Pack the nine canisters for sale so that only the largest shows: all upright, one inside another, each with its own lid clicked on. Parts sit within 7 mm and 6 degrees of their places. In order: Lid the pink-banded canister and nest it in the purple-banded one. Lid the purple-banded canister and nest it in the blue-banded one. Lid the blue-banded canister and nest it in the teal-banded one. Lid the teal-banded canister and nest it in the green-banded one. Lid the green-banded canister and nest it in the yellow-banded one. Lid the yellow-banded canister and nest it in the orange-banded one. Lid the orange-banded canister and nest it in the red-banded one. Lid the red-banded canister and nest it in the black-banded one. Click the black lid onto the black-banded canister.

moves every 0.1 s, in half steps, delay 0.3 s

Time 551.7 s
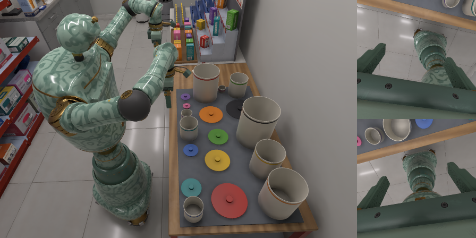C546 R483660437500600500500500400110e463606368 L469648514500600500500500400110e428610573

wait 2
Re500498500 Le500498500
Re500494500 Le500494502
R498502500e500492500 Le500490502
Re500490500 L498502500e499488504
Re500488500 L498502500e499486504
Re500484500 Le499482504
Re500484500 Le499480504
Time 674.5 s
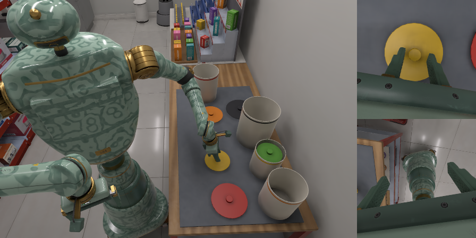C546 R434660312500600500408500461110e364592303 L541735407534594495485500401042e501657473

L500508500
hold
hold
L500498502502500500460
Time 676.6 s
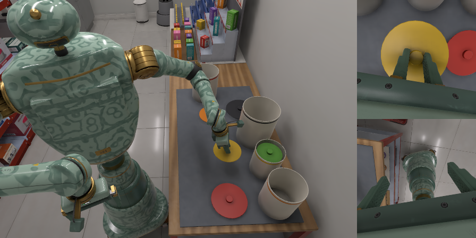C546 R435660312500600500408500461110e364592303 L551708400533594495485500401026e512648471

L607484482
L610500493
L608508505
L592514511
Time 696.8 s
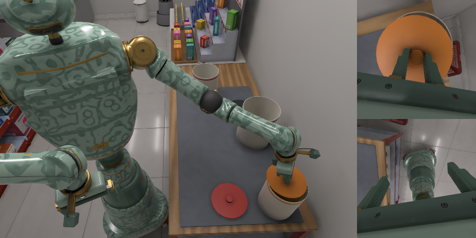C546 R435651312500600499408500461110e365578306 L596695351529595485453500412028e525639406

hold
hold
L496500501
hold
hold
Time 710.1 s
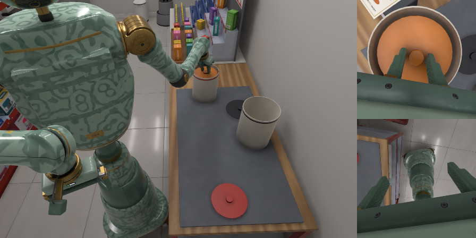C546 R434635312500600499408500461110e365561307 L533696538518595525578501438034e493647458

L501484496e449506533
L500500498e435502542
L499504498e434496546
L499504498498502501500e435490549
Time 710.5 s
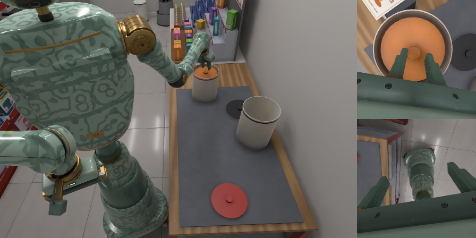C546 R435635312500600499408500461110e365561307 L533688536519595526578502437034e490648459

L502496484498504500512e439488543
L509478453500510500500e454502512
L517468420500518498500
L521480400500522498500
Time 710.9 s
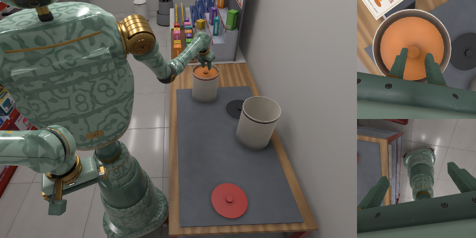C546 R434635312500600499408500461110e365561307 L533688536518595526578502437034e477648468

L523496390500524498500
L521510390500526498500
L520516390499526498500
L518522389499524498500
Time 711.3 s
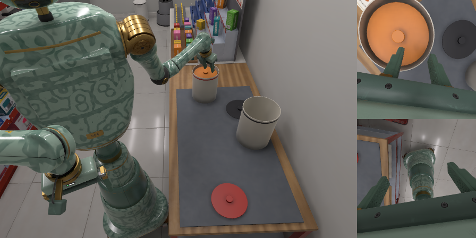C546 R434635312500600499408500461110e365561307 L536683522522595525571502429046e471651466

L517526391500524498500
L517530391500524498500
L517530393500524498500
L515530393499524498500
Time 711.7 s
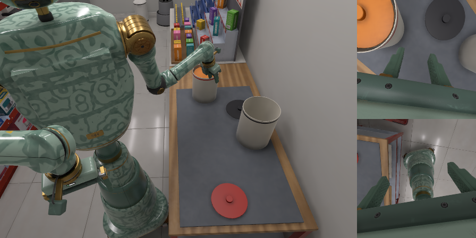C546 R434635312500600499408500461110e365561307 L541686500527594521557502418046e466656455

L513528392499524498500
L511528392500524498500
L510528394500524498500
L511530392499524498500
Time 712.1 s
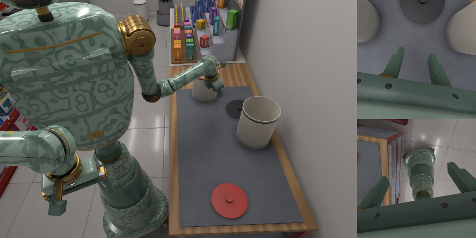C546 R435635312500600499408500461110e365561307 L544692477531594517542502409046e462659445

L508530393499524496500e483500492
L506528393501524496500e487500503
L504528394500524498500e495498513
L504530394499524498500e503498507
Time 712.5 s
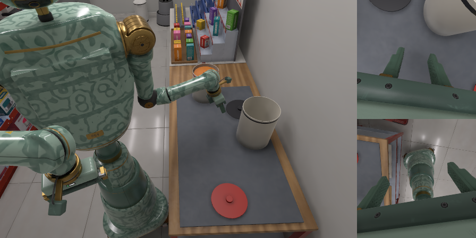C546 R434635312500600499408500461110e365561307 L547699454535593511526502403046e458660437

L504530394499524498500e506500491
L502530394499524498500
L502526394499522498500
L500528393499524498500
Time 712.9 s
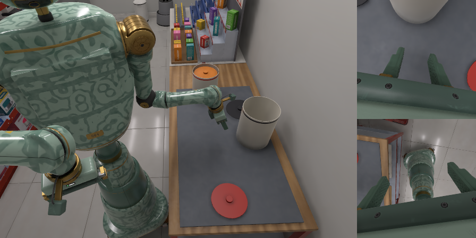C546 R434635312500600499408500461110e365561307 L548705432538592505508502400046e457660438

L500528395499524498500
L498528395499524498500
L498526393499524498500
L496526392499524498500
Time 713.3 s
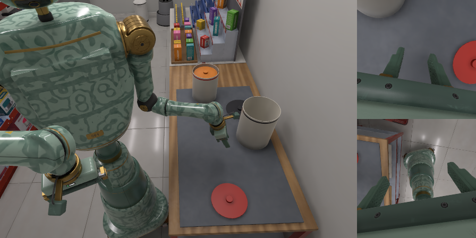C546 R434635312500600499408500461110e365561307 L548712409540592498491502400046e459660432

L496528392499524498500
L494530394499522498500
L495536398499522498500
L494546404497522497500
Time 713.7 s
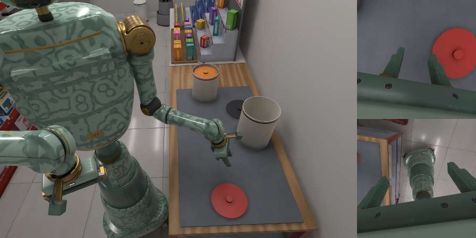C546 R434635312500600499408500461110e365561307 L548718386540591491474501403046e463660425

L493554414497520497500
L494554431499516498500
L496542454498510500500
L498520481
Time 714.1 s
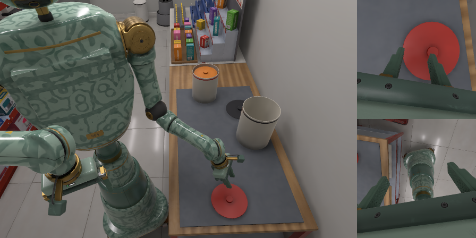C546 R434635312500600499408500461110e365561307 L547726365540590483459501409046e470659417

L499506498
hold
hold
L500498500
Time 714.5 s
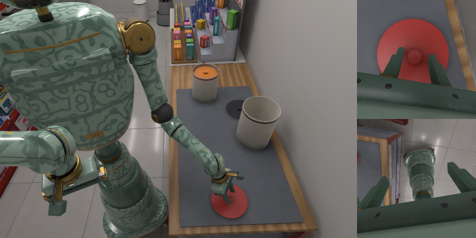C546 R435635312500600499408500461110e365561307 L546735354539590479452501413046e476657411

L500500500
L500512500
L501526502
L501530502
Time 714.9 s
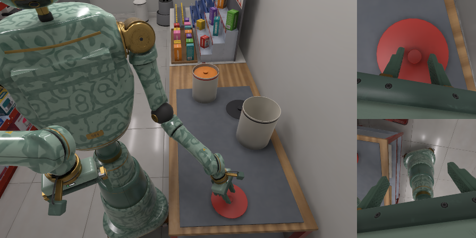C546 R434635312500600499408500461110e365561307 L546735354539590479452500413046e476657411

L500526502
L500516500
L500506500
hold
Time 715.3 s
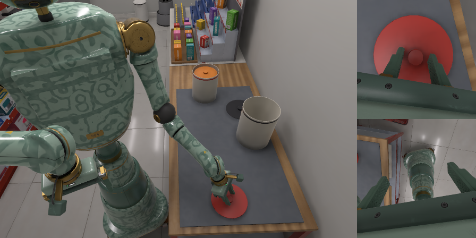C546 R435635312500600499408500461110e365561307 L546740354539590479451500413046e479656410

hold
L500500500500500500460
L500500500500500500460
L500500500500500498460
hold
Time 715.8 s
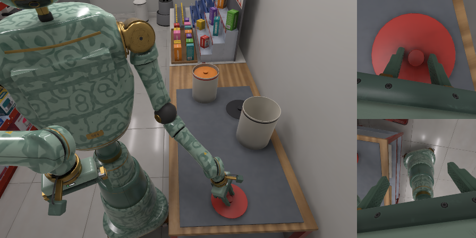C546 R434635312500600499408500461110e365561307 L546741354539590479451500413046e480656409

hold
hold
L500468508
L502436519
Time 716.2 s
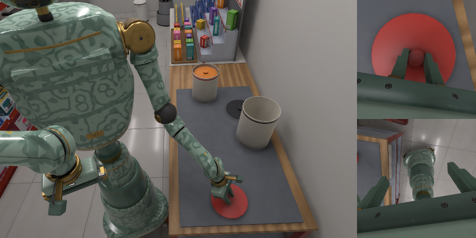C546 R434635312500600499408500461110e365561307 L546741354539589479451500413029e480656409

L502418544500496500500
L505418567500494500500
L507424586500492500500e465514562
L507434592500492500500e471510561
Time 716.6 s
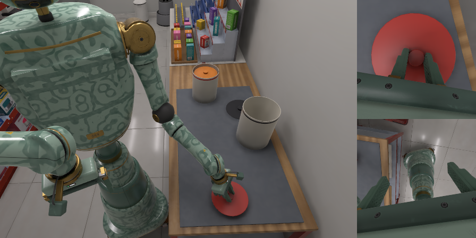C546 R435635312500600500408500461110e365561307 L546735356539590479451501413029e476657412

L508436596500492500500
L506436598500492500500
L504436597500492500500
L504438597500492500500
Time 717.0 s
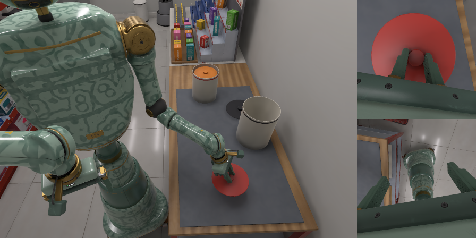C546 R434635312500600500408500461110e365561307 L548719372540590481456500410029e468660424

L504438597500492500500
L502438597502492500500
L502436597502492500500
L502436597500492500500
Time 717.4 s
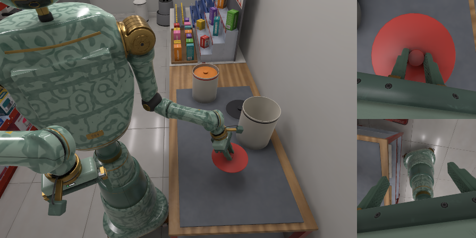C546 R434635312500600500408500461110e365561307 L549706392541590483462500408029e463660434

L500436598500492500500
L499436600500490500500
L497442600500490500500
L497448602500492500500
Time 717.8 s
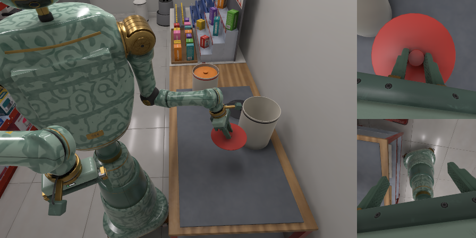C546 R434635312500600500408500461110e365561307 L549693412542590486467500406029e461659443

L495462608502492500500
L494480614502490500500
L492496615500490500500
L490506615500490500500
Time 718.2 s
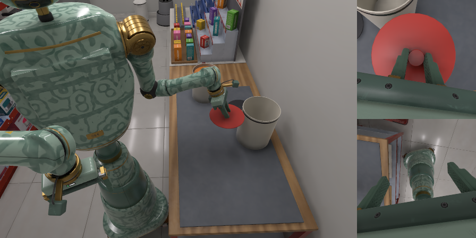C546 R435635312500600500408500461110e365561307 L549681433543590488473500404029e460657453

L490510615500490498500e473480535
L488510612500490498500e477482528
L486508612500490500500e483480529
L486510614502490500500e486478532
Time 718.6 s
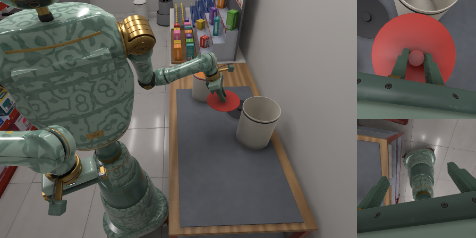C546 R434635312500600500408500461110e365561307 L547679457543590491480500402029e456652464

L484510613502490500500e489480528
L482510613500490500500e494480527
L482508613500490500500e498480528
L482508613502490499500e502480527
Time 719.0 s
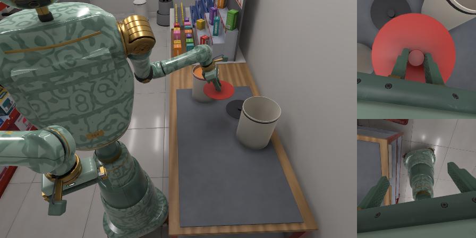C546 R434635312500600500408500461110e365561307 L545681481544590494486501401029e452647471

L480510610502490499500e506480528
L478510612502490500500e512478529
L476510611502490500500e518476529
L477508610500490500500e522474530
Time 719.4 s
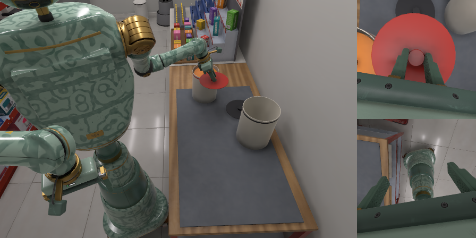C546 R434635312500600500408500461110e365561307 L541683505545589497493501400029e452643477

L478508594500492500500
L483506574502492500500
L490504543
hold
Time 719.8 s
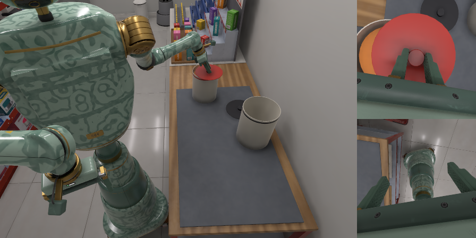C546 R434635312500600499408500461110e365561307 L536685528545589500500500400029e455638483

hold
hold
hold
hold
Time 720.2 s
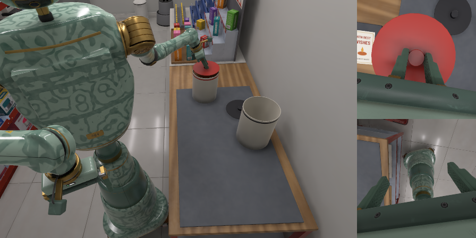C546 R434635312500600499408500461110e365561307 L534686538545589503503501400029e458635486

hold
L500500500
hold
L500500500
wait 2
L498508500
L496516499
L496518499502500500500
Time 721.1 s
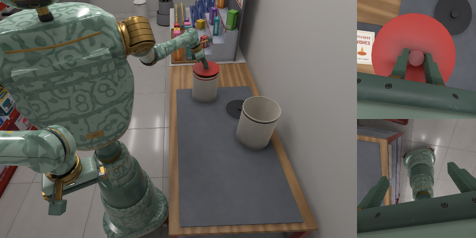C546 R434635312500600499408500461110e365561307 L534686538545589503503501400029e458635486

L498514501
L500514500
L500514500
L500520500
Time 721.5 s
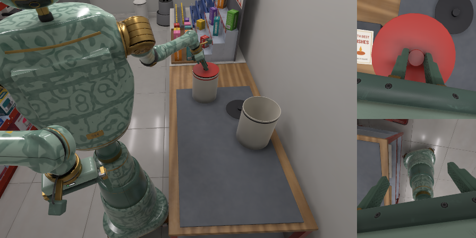C546 R434635312500600499408500461110e365561307 L533689538545590503503502400029e458636486

L500526500
L500526500
L500524500
L500514500
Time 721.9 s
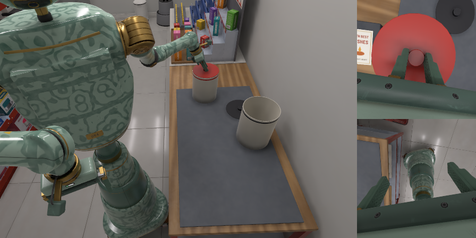C546 R434635311501600500408500461110e365561307 L533690538545589503503502400029e459636485

L500502500
L500492500
L500482500
L500476500
